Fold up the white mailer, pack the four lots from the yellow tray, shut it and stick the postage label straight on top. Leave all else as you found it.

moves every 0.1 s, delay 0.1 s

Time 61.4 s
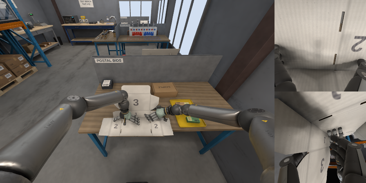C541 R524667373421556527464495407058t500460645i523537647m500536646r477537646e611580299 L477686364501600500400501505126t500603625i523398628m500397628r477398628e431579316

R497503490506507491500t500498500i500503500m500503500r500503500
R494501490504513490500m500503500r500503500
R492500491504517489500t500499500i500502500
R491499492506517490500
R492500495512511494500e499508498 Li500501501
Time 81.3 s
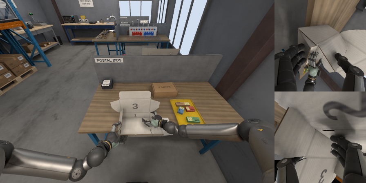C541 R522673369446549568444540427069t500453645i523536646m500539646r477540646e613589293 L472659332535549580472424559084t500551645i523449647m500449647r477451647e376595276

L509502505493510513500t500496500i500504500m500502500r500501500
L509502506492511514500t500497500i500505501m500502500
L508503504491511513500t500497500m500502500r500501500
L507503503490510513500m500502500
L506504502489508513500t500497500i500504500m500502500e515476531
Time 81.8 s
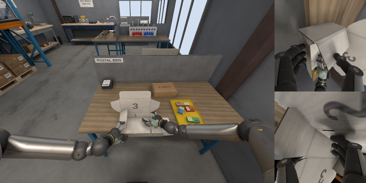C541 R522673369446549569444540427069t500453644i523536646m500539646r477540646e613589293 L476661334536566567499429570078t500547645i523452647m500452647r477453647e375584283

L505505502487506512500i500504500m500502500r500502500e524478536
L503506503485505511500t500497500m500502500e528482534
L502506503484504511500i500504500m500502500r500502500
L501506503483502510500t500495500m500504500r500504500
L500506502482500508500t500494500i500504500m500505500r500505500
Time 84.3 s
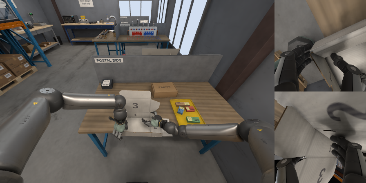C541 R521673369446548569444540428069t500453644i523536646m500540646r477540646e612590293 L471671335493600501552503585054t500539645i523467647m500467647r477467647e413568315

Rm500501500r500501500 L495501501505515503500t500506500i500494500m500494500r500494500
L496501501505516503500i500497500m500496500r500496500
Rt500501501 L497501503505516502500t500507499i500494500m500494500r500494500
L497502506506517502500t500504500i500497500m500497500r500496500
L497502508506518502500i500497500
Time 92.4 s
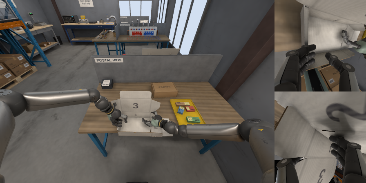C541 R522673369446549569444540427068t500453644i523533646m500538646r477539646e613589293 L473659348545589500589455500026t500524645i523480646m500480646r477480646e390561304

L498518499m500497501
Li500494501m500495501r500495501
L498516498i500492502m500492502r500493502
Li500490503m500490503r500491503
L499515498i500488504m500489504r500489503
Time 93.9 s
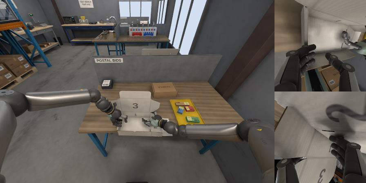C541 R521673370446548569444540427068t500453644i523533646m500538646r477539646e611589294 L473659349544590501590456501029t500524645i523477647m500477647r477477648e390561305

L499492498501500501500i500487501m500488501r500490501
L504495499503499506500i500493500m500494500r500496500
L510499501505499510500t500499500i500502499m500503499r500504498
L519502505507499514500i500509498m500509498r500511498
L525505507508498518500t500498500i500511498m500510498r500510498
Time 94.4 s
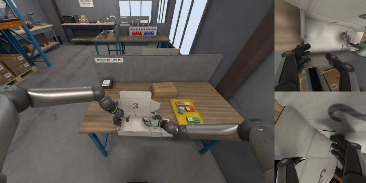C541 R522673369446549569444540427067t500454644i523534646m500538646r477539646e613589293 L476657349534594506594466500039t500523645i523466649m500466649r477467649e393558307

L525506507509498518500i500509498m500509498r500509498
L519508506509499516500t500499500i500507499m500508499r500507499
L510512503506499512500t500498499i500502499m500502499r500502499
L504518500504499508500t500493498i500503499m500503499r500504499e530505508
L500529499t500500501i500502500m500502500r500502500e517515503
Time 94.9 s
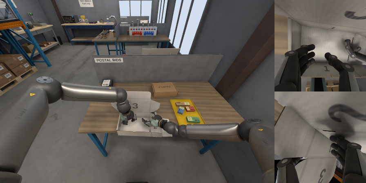C541 R521673369446548569444540427067t500454645i523534646m500538646r477539646e612589293 L485662352507598520600493500026t500521645i523477646m500477646r477478646e416557317

L500536499501500501500t500498500m500502500r500502500e512522501
L499533499t500494498i500504499m500505499r500504499e509520500
L499523499t500502500i500501500m500501500r500500501e505517499
L500516500r500499500
L500515498
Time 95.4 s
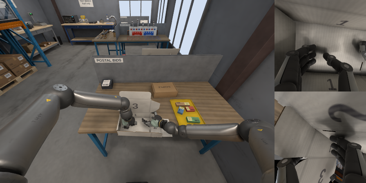C541 R521673369446549569444540427067t500454645i523534646m500538646r477539646e612589292 L485678352505598521600495500019t500518644i523480646m500481646r477481646e423566317

L500511499
Lr500497503
hold
L501508498r500496505
R500504498i500505500r500501500
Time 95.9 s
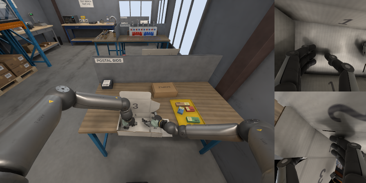C541 R521674369446548569444540427067t500454645i523534646m500538646r477539646e612590293 L485679353504598520600496500023t500521645i523479646m500480646r477483643e424567318

R497498501500503499500i500506500m500502500r500502500 Lr500495506
R493492503500504498500t500502500i500507500m500503500r500503500 Lr500494506
R495492502498500495500t500500501i500509500m500505500r500505500 Lr500493507
R502494499495494491500m500505500 Lr500492507
R514498495492488487500i500506500 Lr500492507
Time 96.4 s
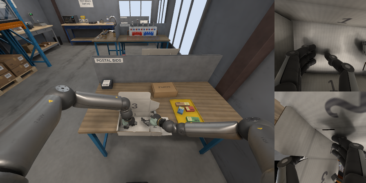C541 R521672370449553568445541427070t500454645i523540646m500542646r477542646e611588294 L484679353503598520600497500023t500521645i523479646m500480646r477482644e424567318

R523501492490484484500i500505501m500501500
R528502493489482482500e505464510 Lr500491506
R528501495488482482500t500500499i500500501 Lr500490506
R527501498487484483500i500499500
R524501498487485484500 Lr500489505
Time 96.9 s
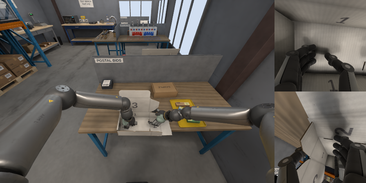C541 R533673367451577540481536409072t500454645i523545647m500544646r477544646e615573298 L485679354503598520600497500023t500521645i523479646m500480646r477482646e424567318

R520501496488487487500 Lr500489505
R517500493488489489500 Lr500488505
R508499484488491491500
R499496477489493493500 Lr500487505
R492495472489495495500
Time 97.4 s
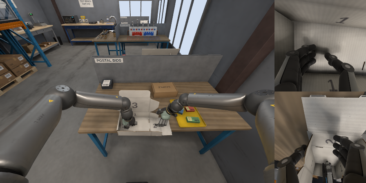C541 R542673361462592513506516402072t500454645i523544647m500544646r477544646e609563305 L485678353503598520600497500023t500521645i523479646m500480646r477481646e424567318

R487495472490496496500 Lr500487505
R479496478492497496500t500502501e482494512 Lr500487505
R472496484495499496500e479496513
R465496492499501498500t500503501e479499512
R462497498504504499500 Lr500487504
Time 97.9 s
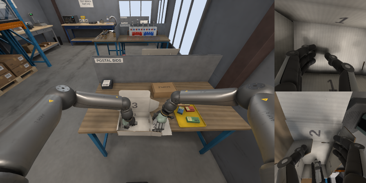C541 R532671350469595498511502401073t500453645i523544647m500544646r477543646e602559310 L485679353503598520600497500023t500521645i523479646m500480646r477481647e424567318

R465500503509506499500t500502500
R470502507512508499500
R472505518515511499500r500503500 Lr500486505
R473507525516512499500r500501500
R483506518511508499500t500499500
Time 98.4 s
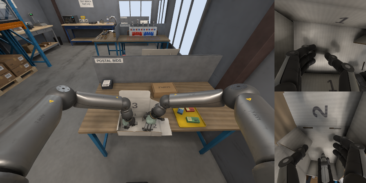C541 R515672356472594522497521402070t500456645i523544647m500544646r477544646e593563314 L485679353504598520600496500023t500521645i523479646m500480646r477480646e424567318

R496501505503503500500
R512496489494502502500
R524491479488504504500t500498499
R526488481487507505500e526489489 Lr500485506
R523485487488509505500t500498499
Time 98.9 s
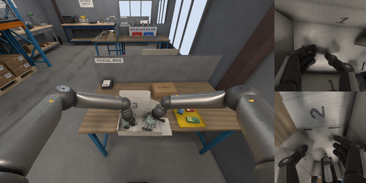C541 R519671353471594519487516402071t500456645i523544647m500544646r477544646e596564313 L485679353504598520600496500023t500521645i523479646m500480646r477481646e425567318

R519480493492512505500t500499500 Lr500485506
R517477495496516506500
R514477496499517505500
R512479496499517505500 Lr500484505
R510485493499516505500 Lr500484505
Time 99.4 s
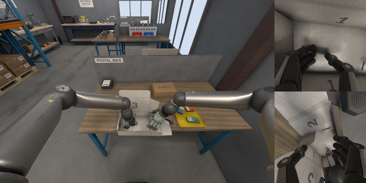C541 R528659349466592519461504408072t500454645i523544647m500544646r477544646e610559305 L485678353504598520600496500023t500521645i523479646m500480646r477480646e424567318

R508490487500516504500
R506493475501515504500
R504494464501515504500
R503495456501515504500e519504479
R500497457501514504500e514504483
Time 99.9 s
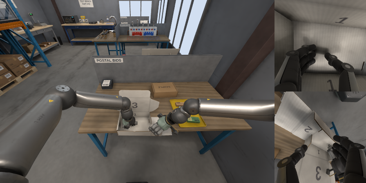C541 R532654339465589528438501422072t500454645i523544647m500544646r477544646e621560294 L485678353504598520600496500023t500521645i523479646m500480646r477480646e424567318

R499498471
R499500489500503500500
hold
hold
hold
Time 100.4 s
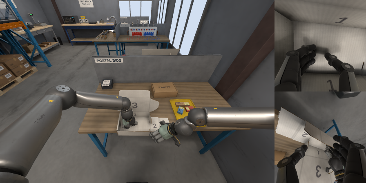C541 R532654327467588534428500431072t500454645i523544647m500544646r477544646e625561290 L485679354504598520600496500023t500521645i523479646m500480646r477480646e424567318

hold
R499500501
hold
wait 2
R497503493499510502500
R495508486498521504500r500499500
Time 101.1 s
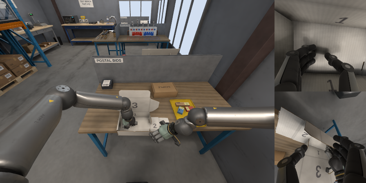C541 R532654327467588534428499431072t500454645i523544647m500544646r477544646e625561290 L485679354504598520600496500023t500521645i523479646m500480646r477480646e424567318

R494516485498524506500
R495522489498522509500 Lr500484505
R495525492497519510500
R497525497498515509500t500499500i500501500m500501500r500501500e501520492
R497523508499510507500e497515497
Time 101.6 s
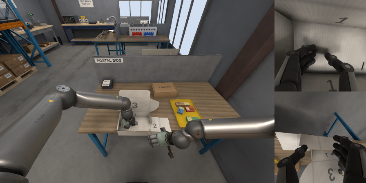C541 R530663321470586542408486463072t500454645i523544647m500544646r477544646e624571289 L485678354504598520600496500023t500521645i523479646m500480646r477480646e424567318

R497519516500505504500m500502500r500502500 Lr500484505
R496510518500498501500t500497500i500503500m500503500r500503500 Lr500484505
R497504516500491498500t500499500i500501500m500501500r500501500 Lr500484506
R497500513500485496500t500495500i500505500m500504500r500504500
R496499512500482495500t500498500i500501500m500501500r500501500
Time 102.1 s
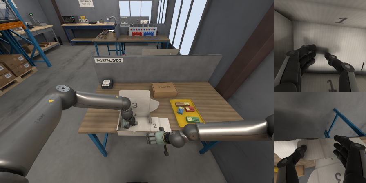C541 R529671328467584542408481467076t500453645i523546647m500546646r477546646e622575290 L485678354504598520600496500023t500521645i523479646m500480646r477479646e424567318

R495499511501480495500t500495500i500504500m500504500r500504500
R492499512501479494500t500498500i500501500m500501500r500501500e488489516
R486498512502477491500t500495500i500503500m500504500r500504500e480488524
R480497513503477490500t500498500i500501500m500501500r500501500e472490528
R476497508503483492500i500501500 Lr500484505
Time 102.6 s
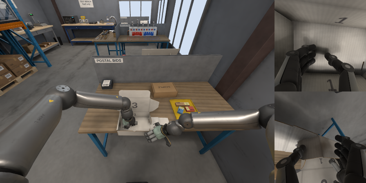C541 R525671334463588531425491435083t500449645i523549647m500549646r477549647e616570298 L485678354504598520600496500023t500521645i523479646m500480646r477479647e424567319

R475497503503490494500t500503500i500498500m500498500r500498500
R475497499502496496500t500505500i500499500r500499500
R476498498501501497500t500512500i500496500m500495500r500495500
R480499497499507498500t500519499i500492500m500492500r500492500
R483500495499513499500t500520499i500491500m500491500r500491500
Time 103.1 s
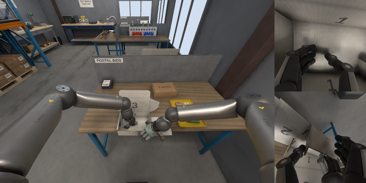C541 R513670336468590528436501423080t500450645i523548647m500548646r477548647e603569308 L485678353504598520600496500023t500521645i523479646m500480646r477480647e424567318

R485500493499516500500t500521497i500490500m500490500r500490500e478505511
R486500491498516500500t500514498i500494500m500494500r500494500 Lr500484504
R486500491498515500500t500494501i500498500m500498500r500498500
R487501490498514500500t500488502
R490501492499510500500t500488501
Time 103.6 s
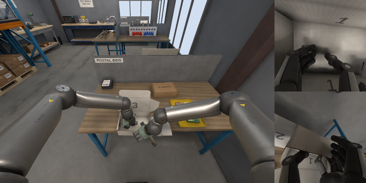C541 R506669333477591533418500443052t500468644i523538647m500537646r477538646e591572314 L485678353504598520600496500023t500521645i523479646m500480646r477480646e425567318

R496501497500503500500 Lr500484505
R503501503500495500500t500496500i500503500m500503500r500503500
R510500508501490500500t500497500i500504500m500504500r500505500
R514499510502487500500t500496500i500505500m500505500r500507500
R515499508502486500500
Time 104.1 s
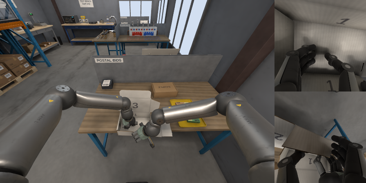C541 R506669333476591533418500443068t500454645i523540647m500539646r477541646e591572314 L485678353504598520600496500023t500521645i523479646m500480646r477480646e425567318

R514500507502486500500t500495500i500505500m500505500r500506500
R513500505503486500500t500497500
R513500504503487499500i500505500m500506500e518492492
R514500503502488500500t500501500i500503500m500503500r500499500e517492491
R518501499503497504500t500498500i500505500m500506500r500502500e526498483
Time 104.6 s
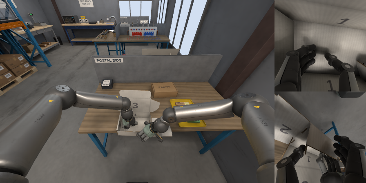C541 R513669336469590530436504423079t500449645i523546647m500546646r477549647e602569309 L485678353504598520600496500023t500521645i523479646m500480646r477480646e424567318

R523502494504507508500t500501500i500502500m500502500r500500501e535508472 Lr500484506
R526503490505512510500t500496500i500505500m500505500r500504500e539512465
R524502490506512510500t500499500i500501500m500501500r500501500
R519503491508509509500
R516503491510506508500t500503500i500498500m500498500r500499500
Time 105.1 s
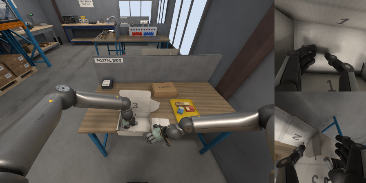C541 R525670333461583541429501430085t500448645i523551647m500551647r477551647e619572294 L485678353504598520600496500023t500521645i523479646m500480646r477479646e424567318

R515504491510505507500t500502500i500500499m500499500r500500499
R514504491510504507500t500507500i500498500m500497500r500497500
R514505490511504507500t500501500i500499500m500499500r500499500
R515505489512505507500t500503500i500496500m500495500r500496500e510520470
R515505488511505507500i500495500m500495500r500495500e506521473
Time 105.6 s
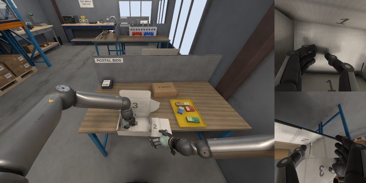C541 R534672328456568558422503437079t500452645i523549646m500549647r477549647e629579278 L485678353504598520600496500023t500521645i523479646m500480646r477480646e424567319

R514504489511504507500t500502500i500495500m500495500r500495500
R508502494t500502500i500495500m500496500r500495500
R502501498503501501500t500502500i500497500
Rt500503500
Rt500501500i500499500
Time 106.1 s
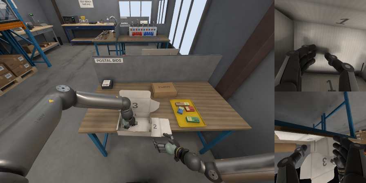C541 R540674324454555569419505442072t500453645i523543646m500543646r477543646e630586270 L485678354504598520600496500023t500521645i523479646m500480646r477479647e424567319

Rt500507500i500495500m500495500r500495500
Rt500502500i500499500m500499500r500499500
R503508493500502504500t500501500i500501500m500501500r500501500e500508492
R510522480501505511500e498521482
R515530474502506514500t500498500
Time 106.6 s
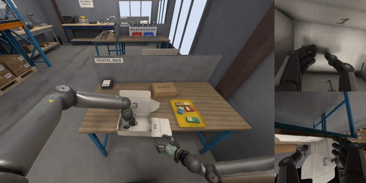C541 R541676322453553571417502444067t500457645i523541646m500542647r477541646e631588268 L485678353504598520600496500023t500521645i523479646m500480646r477480647e425567318

R514527479503506515500
R509518489503506513500i500501500m500501500r500501500
R504511495502505511500
R502506503502503508500
R501502513
